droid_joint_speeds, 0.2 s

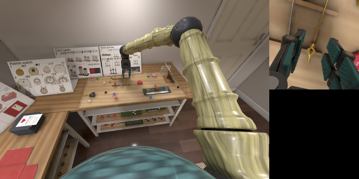R joints 114 9 40 70 136 64 37, 889 -26 87, -8 1 -100, 1 -100 -1, 40. Torso joints 577. Base. Head -7 45. Camera 131 -10 653, 70 -9 -71, -12 -99 0

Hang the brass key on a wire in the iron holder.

[-0.14, -0.01, -0.04, 0.02, -0.07, -0.10, 0.04, 0.64, 0.000, 0.000, 0.000, 0.00, 0.00, 0.00]
